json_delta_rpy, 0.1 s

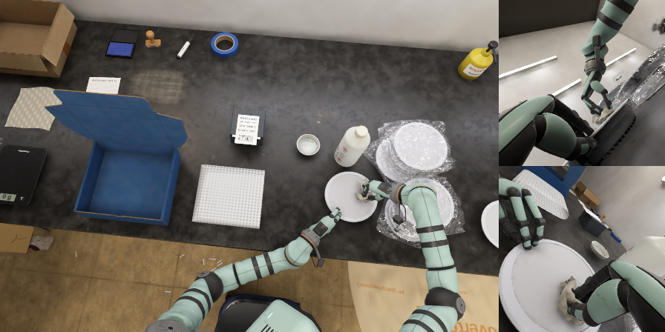R 569 -294 46, -3 14 -99, 63 77 9, 0, tips 14 32 104, 18 43 106, 4 43 104. L 496 -197 36, 65 -51 -56, -45 34 -83, 2, tips 13 -30 104, 18 -44 106, 4 -46 104. Base. Camera 189 60 1185, 36 4 -93, 11 -99 0

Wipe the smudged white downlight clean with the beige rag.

{"right": {"position": {"x": 11.4, "y": 7.3, "z": 0.0}}, "left": {"grip": 0.00}}
